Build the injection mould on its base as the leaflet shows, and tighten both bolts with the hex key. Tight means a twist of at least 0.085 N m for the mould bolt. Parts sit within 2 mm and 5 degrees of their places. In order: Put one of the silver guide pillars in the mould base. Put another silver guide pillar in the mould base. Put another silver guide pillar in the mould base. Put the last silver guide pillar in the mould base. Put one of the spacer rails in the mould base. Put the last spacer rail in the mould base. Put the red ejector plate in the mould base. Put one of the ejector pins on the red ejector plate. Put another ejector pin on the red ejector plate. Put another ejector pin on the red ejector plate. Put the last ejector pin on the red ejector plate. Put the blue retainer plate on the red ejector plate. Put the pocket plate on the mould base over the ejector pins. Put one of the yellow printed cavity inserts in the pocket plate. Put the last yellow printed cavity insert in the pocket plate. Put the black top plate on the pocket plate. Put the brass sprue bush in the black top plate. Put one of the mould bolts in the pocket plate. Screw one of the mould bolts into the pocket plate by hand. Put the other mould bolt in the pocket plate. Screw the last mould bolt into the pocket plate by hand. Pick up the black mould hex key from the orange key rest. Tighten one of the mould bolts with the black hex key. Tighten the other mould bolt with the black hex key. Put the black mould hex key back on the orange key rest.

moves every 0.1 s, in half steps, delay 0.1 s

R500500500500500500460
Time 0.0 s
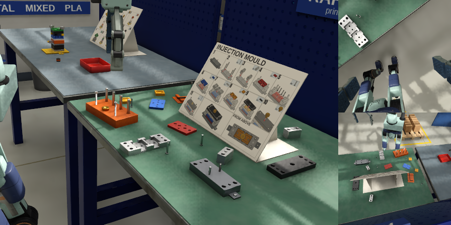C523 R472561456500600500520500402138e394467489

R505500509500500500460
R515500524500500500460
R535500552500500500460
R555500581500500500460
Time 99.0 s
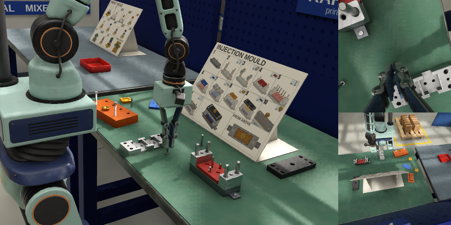C523 R509630495500600500411500455005e476478494

R507456493500498500500
R516434486
R527414476500496500500
R536408467500496500500
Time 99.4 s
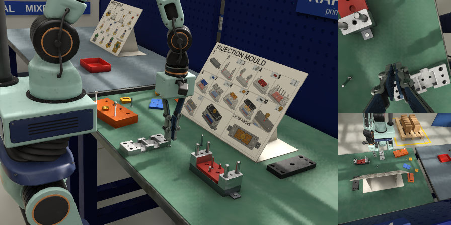C523 R512618492500600500411500454005e465472490

R549420455500496500500
R561440445498494500500
R574468434498494500500
R579494429498494500500
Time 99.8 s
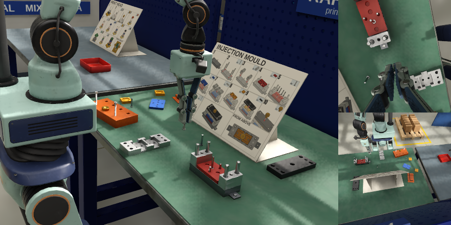C523 R523602482500600500414500450005e462470485

R568526436500494500500
R550552453
R527570474
R509574491
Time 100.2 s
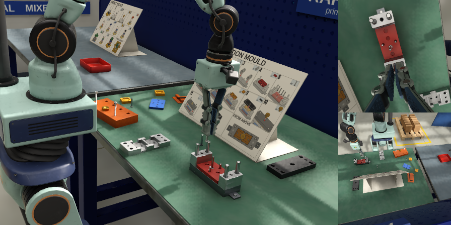C523 R536609470499600500415500447005e478478484

R500558500498498498500
R498534502
R500514502
R500504500
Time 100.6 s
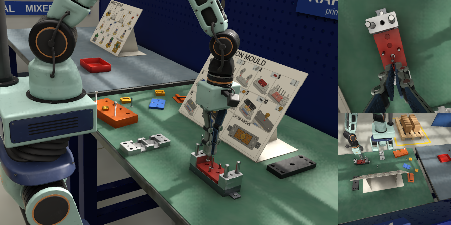C523 R536620469500600499416500446005e484481484

hold
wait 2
R500502500500502500500
R500506502
R500508502
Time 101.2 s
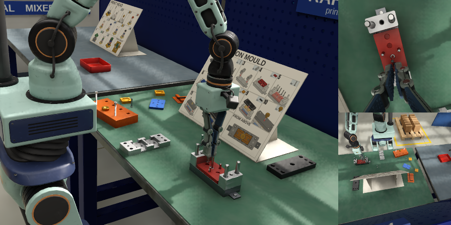C523 R536620469500600499415500447005e484482484

R498510500
R498510500
R500510500
R502508500
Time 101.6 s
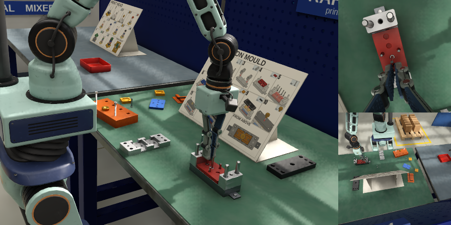C523 R536623470500600500415500447005e486482484

hold
hold
R500502500500500500510
R500502500500500500506
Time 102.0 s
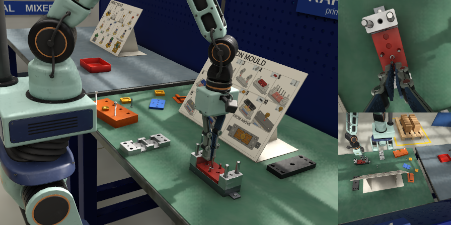C523 R536623470500600500415500447005e486483484

hold
hold
hold
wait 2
R500490500
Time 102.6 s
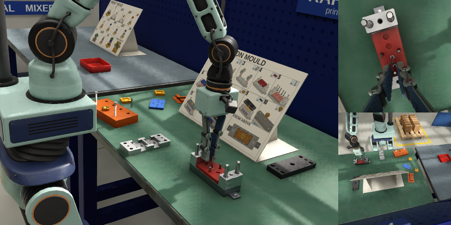C523 R536623470500600500415500447012e486483484

R500478500e485488492
R500460502
R501444508
R502444534500496500500
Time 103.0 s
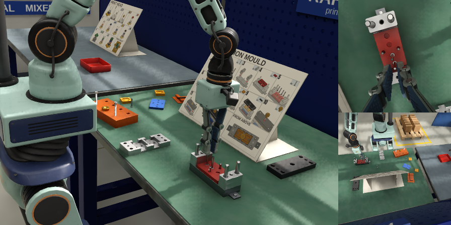C523 R536615470500600500415500447012e480479483

R502454560500492500508
R502476591500490500500
R501494611500488500500
R502512619500486502500
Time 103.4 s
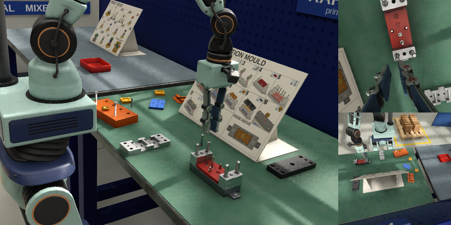C523 R537609489500600499419500441020e475476490

R503526613502486502500
R502542591502488500500
R501548568502492500500
R499540540502494500500
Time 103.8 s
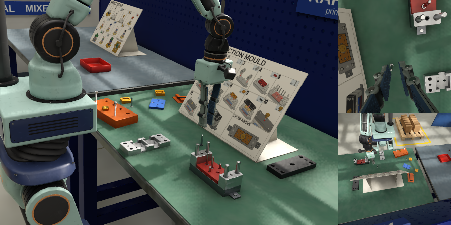C523 R537617509499600500425499434020e480481499

R500526518
R501510504
hold
hold
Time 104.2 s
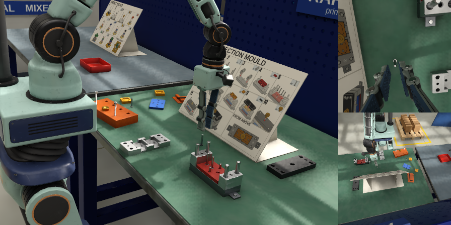C523 R537620511500600500426500433020e482483501

hold
R498510500
R498520500
R498532500
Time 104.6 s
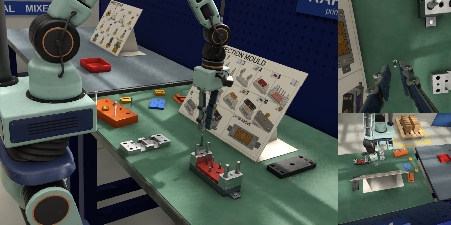C523 R537622511500600500426500433020e483484501

R498540502
R498534500
R500522500500500498500
R500510500
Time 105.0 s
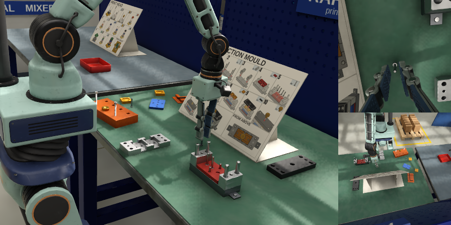C523 R537629512500600500426500433020e487488503

hold
R500500500
R500500498500500500480
hold
R500500500
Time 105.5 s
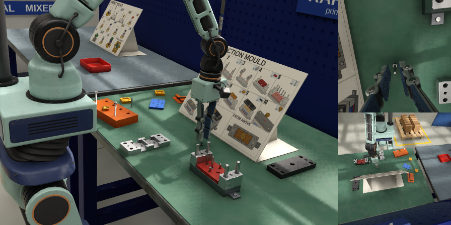C523 R537630512501600500426500433016e487488503

hold
hold
hold
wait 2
R500490498
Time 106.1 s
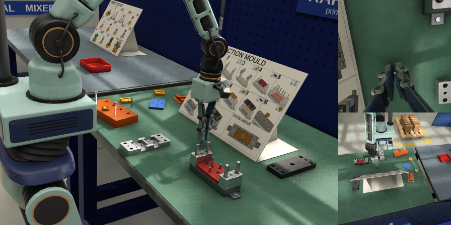C523 R537630512500600500426500433005e487488503

R501478494
R503458479500502500500
R505442461500504500500
R512432436500506500500
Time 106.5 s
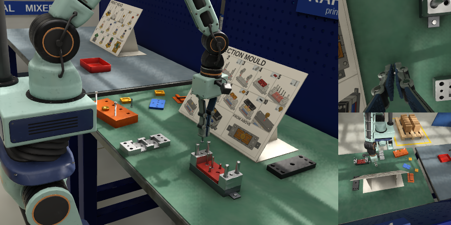C523 R537623509501600500425501434005e482483499

R523434418498508502500
R543454410498510502500
R556476406498510500500
R549492401500510500500
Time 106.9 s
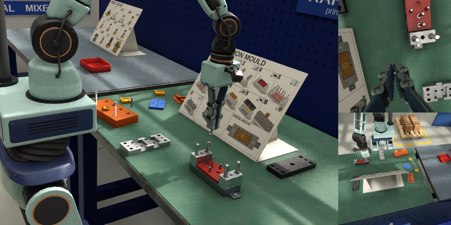C523 R544611490500600500421500439005e482480491

R529498399500510498500
R495504400498510498500
R469512405498508498500
R466528428500506498500
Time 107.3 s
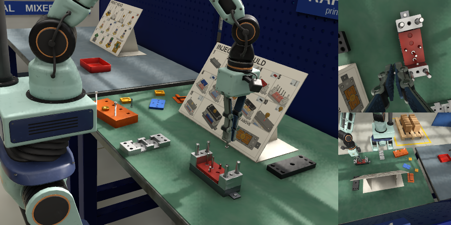C523 R547611468501600500417500445005e484481482

R476544453500504500500
R489542479
R497530494
R500514500
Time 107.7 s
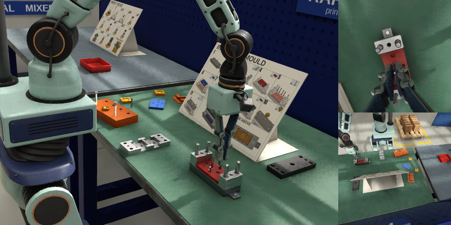C523 R543619460501600500415500447005e487484479

R500504500
hold
hold
hold
R500502502
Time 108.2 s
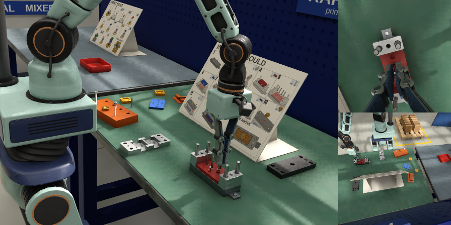C523 R542620460501600500415500447005e488484479

R500506502
R500510500
R500512500
R500512500
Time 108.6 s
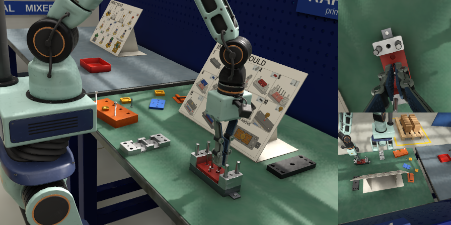C523 R543622460501600500415500447005e489485479

R500510500
R500506500
hold
hold
R500504500500500500510
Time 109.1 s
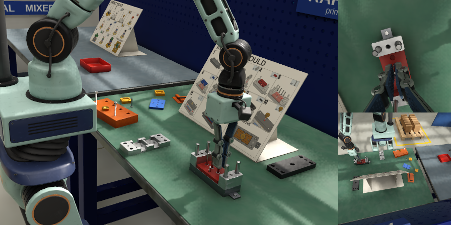C523 R543623460501600500415500447005e490485479

R500502500500500500506
hold
hold
hold
